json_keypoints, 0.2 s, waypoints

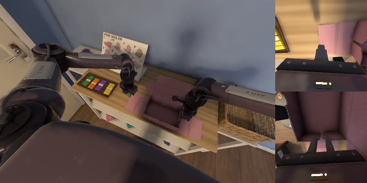R 447 -114 77, -5 0 -100, 100 1 -5, 25. L 451 253 80, 1 2 -100, -15 -99 -2, 0. Base. Camera 116 32 701, 52 24 -82, 42 -91 0
{"right": {"points": [453.3, -114.6, 196.4, 424.7, -114.7, 77.7, 469.5, -114.1, 75.4]}, "left": {"points": [450.1, 250.3, 200.2, 449.5, 243.2, 80.0, 452.5, 262.9, 80.5]}, "base": [0.0, 0.0, 0.000]}

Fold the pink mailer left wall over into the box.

{"right": {"points": [454.4, -116.5, 183.5, 423.6, -116.3, 65.0, 472.0, -115.7, 62.3]}, "left": {"points": [456.4, 264.9, 170.2, 456.1, 260.9, 49.8, 456.2, 280.9, 50.8]}, "base": [-0.1, 0.0, 0.000]}
